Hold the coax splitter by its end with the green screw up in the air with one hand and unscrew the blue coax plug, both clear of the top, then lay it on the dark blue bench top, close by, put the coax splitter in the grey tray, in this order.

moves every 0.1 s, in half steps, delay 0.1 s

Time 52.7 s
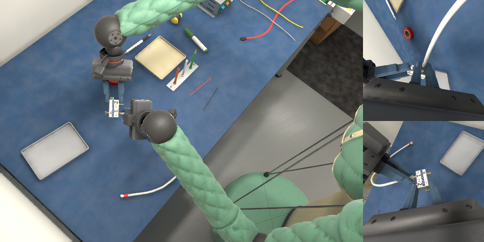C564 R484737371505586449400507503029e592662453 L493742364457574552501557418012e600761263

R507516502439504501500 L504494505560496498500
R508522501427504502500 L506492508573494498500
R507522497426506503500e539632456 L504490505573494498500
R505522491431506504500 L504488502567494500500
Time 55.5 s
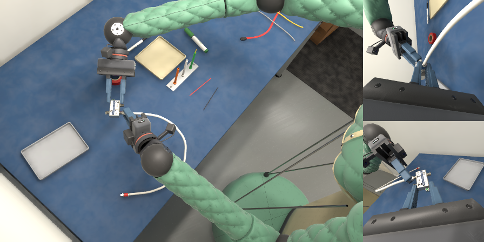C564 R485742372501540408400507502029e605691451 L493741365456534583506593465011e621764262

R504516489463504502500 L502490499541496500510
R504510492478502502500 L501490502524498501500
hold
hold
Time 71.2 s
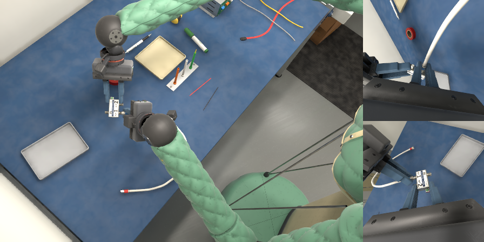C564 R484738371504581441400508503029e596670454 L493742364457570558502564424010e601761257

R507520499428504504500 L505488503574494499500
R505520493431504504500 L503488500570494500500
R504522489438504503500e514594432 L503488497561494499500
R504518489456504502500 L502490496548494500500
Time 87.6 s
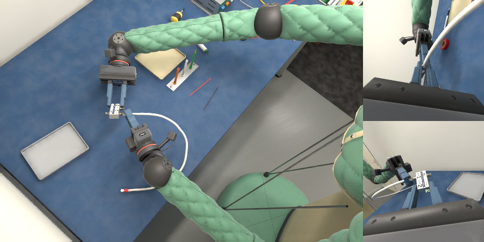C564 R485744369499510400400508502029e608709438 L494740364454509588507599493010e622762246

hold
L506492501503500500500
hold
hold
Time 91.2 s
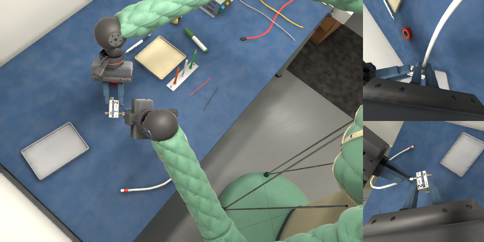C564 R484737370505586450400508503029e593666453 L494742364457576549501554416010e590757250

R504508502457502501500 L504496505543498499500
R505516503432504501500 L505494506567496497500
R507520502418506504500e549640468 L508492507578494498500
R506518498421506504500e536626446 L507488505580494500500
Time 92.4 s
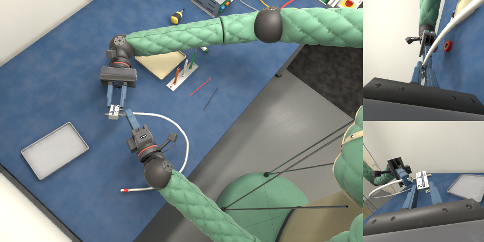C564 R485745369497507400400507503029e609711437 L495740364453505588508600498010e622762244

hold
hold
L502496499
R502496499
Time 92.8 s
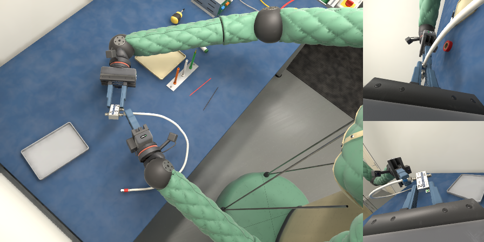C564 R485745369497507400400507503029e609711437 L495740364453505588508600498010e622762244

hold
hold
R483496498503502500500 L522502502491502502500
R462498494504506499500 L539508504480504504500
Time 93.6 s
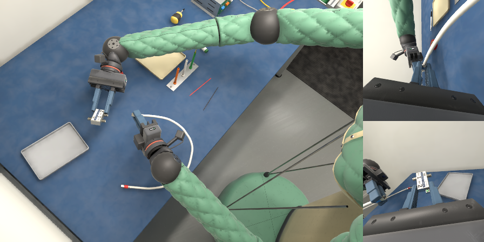C564 R471747364481519404403509521029e605708434 L501746365457532585499594465010e621761243

R436510462527546491500 L508536504435510511500
R437508463527546491500 L508534501436512513500
R439508462527546491500 L510534500436512513500
R439504462527544491500 L510532500435510511500
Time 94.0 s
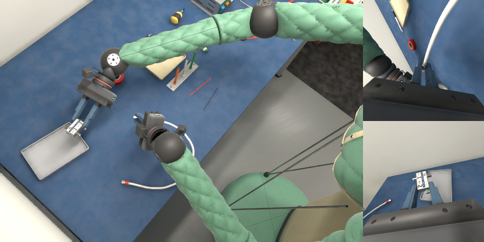C564 R456750355453538420416508554029e602703435 L502755366458564564486565426010e609760243

R445502467524540491500e425400481 L508532501435510511500
R455502472521536494500 L507530499436512513500
R468500482517526496500 L507532499440510512500
R479496486513518497500 L507536499446508510500
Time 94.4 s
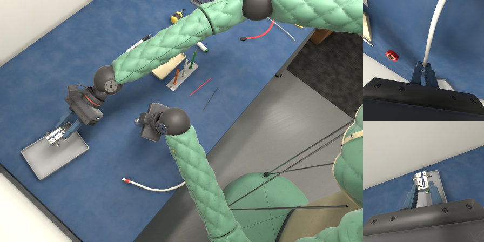C564 R444752348436553444435502576029e588682434 L503762366454583531475521406010e594757246

R491492495507510497500 L507542499467506506500
L506548501486504501500
L506542501
L504530502500500500500
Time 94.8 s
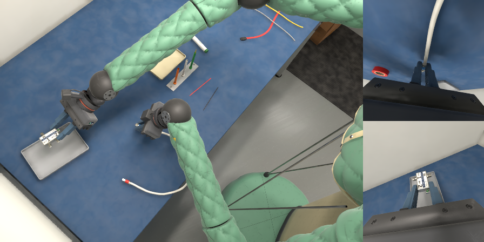C564 R441752347434556450439500580029e579666429 L504773366452587514471500404010e587756249

R507494497 L503514500
hold
hold
L503498500
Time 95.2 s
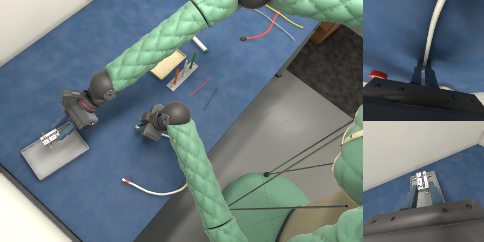C564 R441752347434556450439500580029e579666429 L504776366452587514471500404010e589756249

hold
hold
R509492498
L504496502
hold
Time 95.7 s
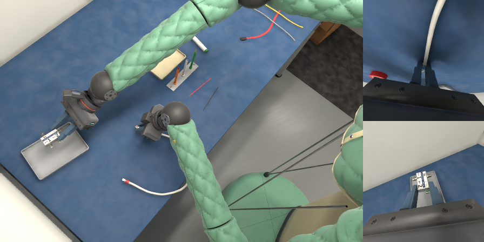C564 R442752347434556450439500580029e579665429 L504776366452587514471500404010e589756249

hold
R506492498
hold
L501498502500500500514
hold
L503496500
hold
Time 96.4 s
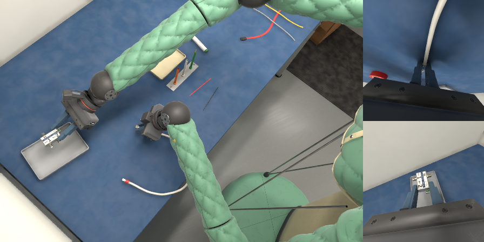C564 R442752347434556450439500580029e579665429 L504776366452587515471500404019e589756249

R506504498 L503482500500500500504
R506522498 L503456500
R507542497 L502430490500500500504
R506554498 L503412472
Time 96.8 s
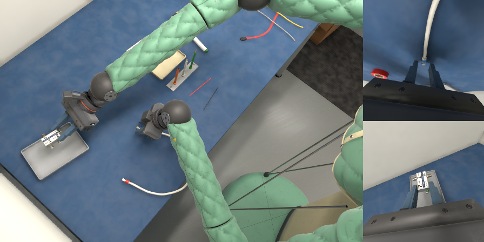C564 R442755347434557450439500579029e579669429 L504772366452587515471500404028e588756250

R504558499 L503412449498500501504e473486473
R504552499 L503424433e478484456
R506538501 L503442433500500500504e488486456
R506528501 L503456446e491488466
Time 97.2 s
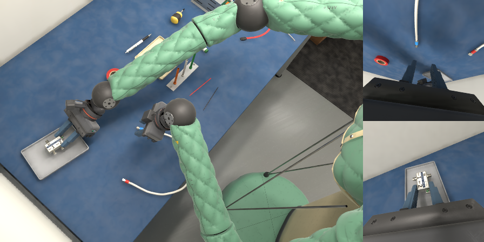C564 R442768347434556450439500579029e583684423 L504755356452586514471500404036e584753243

R506514501501502502513 L503474469
R506504501 L503488487
hold
hold
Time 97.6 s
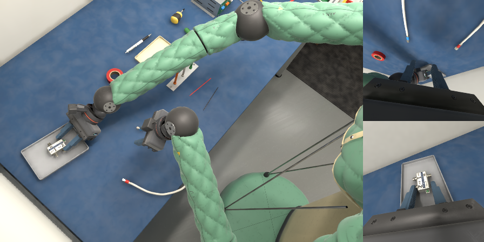C564 R442773347434556451440499580042e585689421 L505749348452587515471500404040e584752237

R510480502
R520460509
R528434516500500500504e492440548
R532410518e485406555
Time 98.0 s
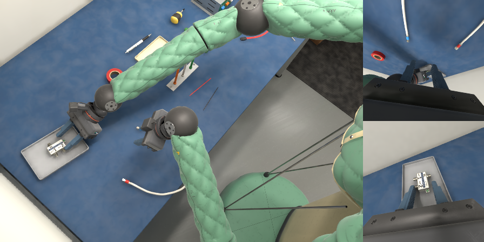C564 R444771348434556451440499580042e584685425 L504749348452587515471500404040e584752237

R533400515500498500500e480388545
R530400512
R527414504500500500504
R520434499 L503498497
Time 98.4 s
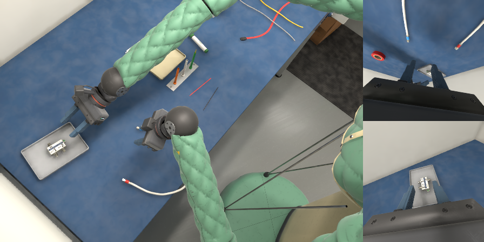C564 R449752353434556450440500580046e579653435 L505749348452587514471500404040e584752237

R515456496
R513480497
L503496503
hold
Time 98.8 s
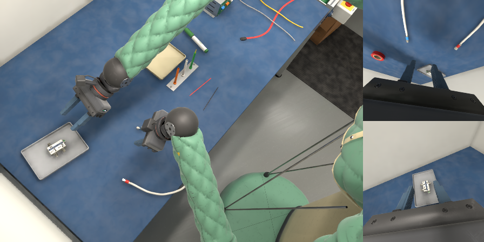C564 R451743354434556450440500580050e576638435 L505749348452587515471500404040e584752237

hold
hold
hold
R508494488 L502496499
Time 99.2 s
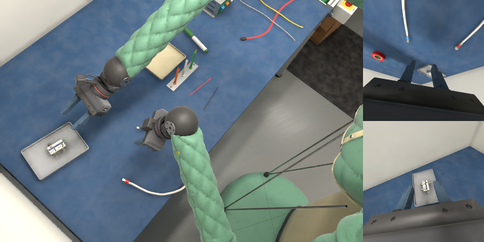C564 R451743355434556450440500580050e577638435 L505749348452587514471500404040e584752237

R508494488 L502496499
hold
R508494494 L503498500
hold
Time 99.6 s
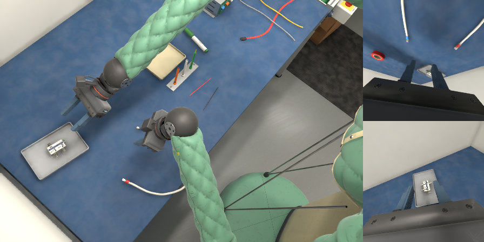C564 R451743354434556450440500580050e576637434 L504749347452587515471500404040e584752237

hold
hold
hold
hold
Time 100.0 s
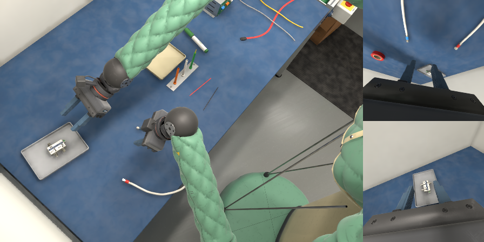C564 R451743354434556450440500580050e576637434 L504749348452587515471500404040e584752237

L503496500
hold
hold
hold
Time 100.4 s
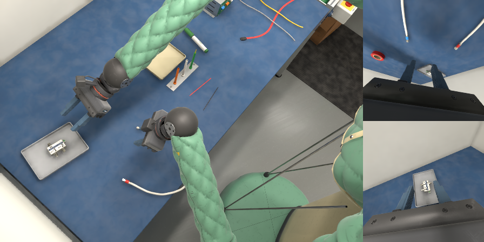C564 R451743354434556450440500580050e576637434 L504749347452587515471500404040e584752237

done
